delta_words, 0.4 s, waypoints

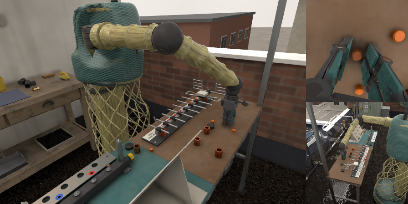R 402 593 918, 0 100 0, -63 0 -77, 29. Base. Camera 616, -2 44 90, 100 5 0

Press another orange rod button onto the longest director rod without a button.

R right 0 tipaway 0 close 21
